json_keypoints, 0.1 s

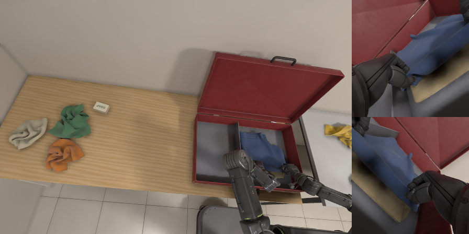R 437 -148 855, 11 2 -99, 98 15 11, 0, tips 16 37 103, 19 49 106, 3 47 105, -11 42 103, -23 43 92. L 434 40 854, 11 0 -99, -99 2 -11, 2, tips 15 -35 103, 13 -51 105, 3 -48 105, -11 -45 103, -24 -45 92. Base. Camera 146 644 1965, 46 -7 -89, 9 -99 12
{"right": {"points": [423.3, -150.0, 974.1, 427.1, -149.4, 853.7, 446.7, -146.3, 856.0], "thumb": [15.7, 36.5, 103.1], "index": [19.3, 49.3, 105.8], "middle": [3.3, 47.4, 104.9], "ring": [-10.9, 42.5, 102.6], "little": [-23.4, 43.5, 92.0]}, "left": {"points": [420.5, 40.7, 973.2, 422.8, 40.7, 852.7, 445.0, 40.2, 855.2], "thumb": [15.0, -34.9, 102.9], "index": [13.0, -51.4, 105.4], "middle": [3.0, -48.3, 104.7], "ring": [-10.5, -45.0, 102.6], "little": [-23.6, -45.3, 92.1]}, "base": [0.0, 0.0, 0.000]}

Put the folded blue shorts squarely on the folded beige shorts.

{"right": {"points": [417.5, -149.0, 963.3, 417.1, -149.2, 842.9, 436.9, -146.7, 844.5], "thumb": [17.2, 62.8, 87.8], "index": [16.4, 30.2, 96.8], "middle": [3.6, 40.1, 101.0], "ring": [-10.8, 42.8, 102.1]}, "left": {"points": [414.4, 40.2, 963.0, 413.7, 40.1, 842.6, 433.6, 39.8, 844.1], "thumb": [16.9, -60.9, 88.5], "index": [16.4, -31.9, 97.5], "middle": [3.8, -40.4, 100.8], "ring": [-10.1, -43.4, 102.6]}, "base": [-0.1, 0.0, 0.000]}
